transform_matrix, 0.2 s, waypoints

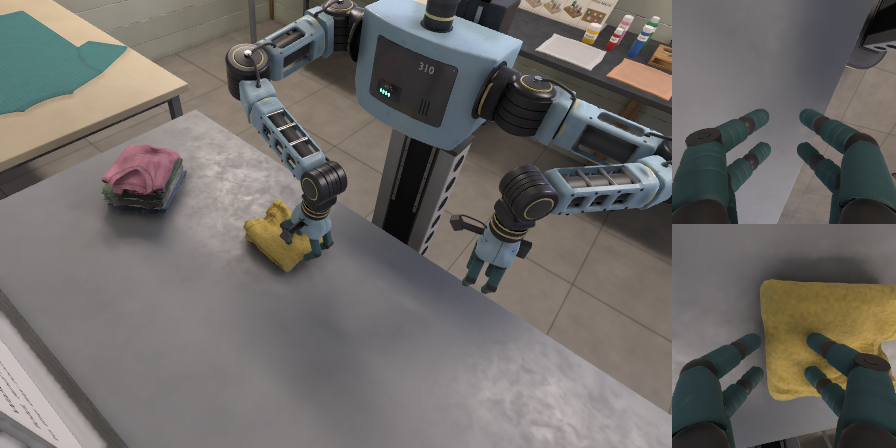R 424 -17 44, 0 -19 -98, 0 -98 19, 41, tips 18 -29 131, 19 28 131, -19 29 131, -19 -29 131. L 318 340 150, 0 0 -100, -97 -26 0, 27, tips 19 22 131, 19 -21 131, -19 -21 131, -19 21 131. Base. Camera 886 377 787, -56 -38 -74, -63 77 9
right matrix: 1.000 0.002 0.004 0.424 0.003 -0.981 -0.193 -0.017 0.004 0.193 -0.981 0.044; gripper: 0.041; thumb: 0.018 -0.029 0.131; index: 0.019 0.028 0.131; middle: -0.019 0.029 0.131; ring: -0.019 -0.029 0.131
left matrix: 0.256 -0.967 0.005 0.318 -0.967 -0.256 0.001 0.340 0.000 -0.005 -1.000 0.150; gripper: 0.027; thumb: 0.019 0.022 0.131; index: 0.019 -0.021 0.131; middle: -0.019 -0.021 0.131; ring: -0.019 0.021 0.131
base: 0.000 0.000 0.000

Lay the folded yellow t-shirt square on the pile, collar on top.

right matrix: 1.000 0.003 0.006 0.424 0.004 -0.982 -0.191 -0.018 0.006 0.191 -0.981 0.030; index: 0.019 0.029 0.131
left matrix: 0.255 -0.967 0.010 0.318 -0.967 -0.255 0.001 0.340 0.001 -0.010 -1.000 0.150; index: 0.019 -0.022 0.131; middle: -0.019 -0.022 0.131; ring: -0.019 0.022 0.131
